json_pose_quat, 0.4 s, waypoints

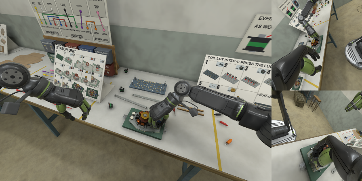R 453 -63 857, 0 1 -100, -41 91 0, 19, tips 16 23 125, 24 57 126, 6 56 126, -10 40 66, -21 39 59. L 360 254 1005, -1 1 -100, -36 93 1, 24, tips 15 -27 124, 24 -66 125, 6 -66 126, -10 -41 66, -21 -39 60. Base. Head 6 41. Camera 106 10 1381, 75 7 -66, 10 -100 0
{"right": {"position": [0.453, -0.063, 0.857], "rotation": [0.002, -0.210, 0.978, 0.002], "gripper": 0.019, "thumb": [0.016, 0.023, 0.125], "index": [0.024, 0.057, 0.126], "middle": [0.006, 0.056, 0.126], "ring": [-0.010, 0.040, 0.066], "little": [-0.021, 0.039, 0.059]}, "left": {"position": [0.360, 0.254, 1.005], "rotation": [0.004, 0.183, -0.983, -0.004], "gripper": 0.024, "thumb": [0.015, -0.027, 0.124], "index": [0.024, -0.066, 0.125], "middle": [0.006, -0.066, 0.126], "ring": [-0.010, -0.041, 0.066], "little": [-0.021, -0.039, 0.060]}, "base": [0.000, 0.000, 0.000], "head": [0.099, 0.719]}

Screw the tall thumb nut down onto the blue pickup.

{"right": {"position": [0.453, -0.064, 0.856], "rotation": [0.005, -0.129, 0.992, 0.007], "gripper": 0.000, "thumb": [0.018, 0.047, 0.118], "index": [0.021, 0.041, 0.121], "middle": [0.005, 0.047, 0.120], "ring": [-0.010, 0.040, 0.060], "little": [-0.020, 0.040, 0.055]}, "left": {"position": [0.360, 0.253, 1.005], "ring": [-0.010, -0.041, 0.065]}, "head": [0.101, 0.718]}
